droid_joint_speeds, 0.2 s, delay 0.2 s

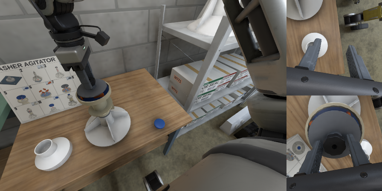R joints 136 0 -134 81 -33 69 156, 450 -3 299, 0 -1 -100, -96 27 0, 44. L joints 101 67 -78 116 -59 96 -55, 339 216 319, -12 -32 -94, -93 36 0, 46. Torso joints 342. Base. Camera 112 -37 517, 63 -32 -71, -45 -89 0

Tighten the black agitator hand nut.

[-0.24, 0.20, 0.39, 0.04, -0.50, 0.17, -1.75, 0.60, 0.00, 0.01, 0.00, 0.00, 0.00, 0.00, -0.01, 0.58, 0.000, 0.000, 0.000, 0.00]
